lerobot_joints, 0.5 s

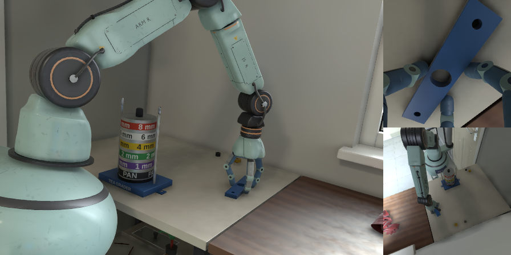R joints 30 40 100 9 32 52, 417 -260 765, 0 -1 -100, 3 -100 1, 49, tips 0 -33 147, 26 16 147, -28 16 147. Torso joints 227. Base. Camera -576 -576 1168, 87 44 -23, 47 -88 10
{"j1.pos": 29.7, "j2.pos": 39.9, "j3.pos": 99.7, "j4.pos": 9.0, "j5.pos": 31.8, "j6.pos": 51.5, "grip.pos": 34, "thumb_x.pos": 0.0, "thumb_y.pos": -33.4, "thumb_z.pos": 147.1, "index_x.pos": 26.1, "index_y.pos": 16.1, "index_z.pos": 146.9, "middle_x.pos": -28.3, "middle_y.pos": 16.3, "middle_z.pos": 146.9, "t1.pos": 226.8, "forward.pos": 0.0, "left.pos": 0.0, "turn_left.pos": 0.0}

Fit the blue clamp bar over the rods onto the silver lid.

{"j1.pos": 29.8, "j2.pos": 40.1, "j3.pos": 99.7, "j4.pos": 9.5, "j5.pos": 31.6, "j6.pos": 51.0, "grip.pos": 18, "thumb_x.pos": 0.0, "thumb_y.pos": -19.3, "thumb_z.pos": 143.5, "index_x.pos": 15.5, "index_y.pos": 7.4, "index_z.pos": 142.3, "middle_x.pos": -17.3, "middle_y.pos": 8.3, "middle_z.pos": 143.0, "t1.pos": 226.8, "forward.pos": -0.1, "left.pos": 0.0, "turn_left.pos": 0.0}
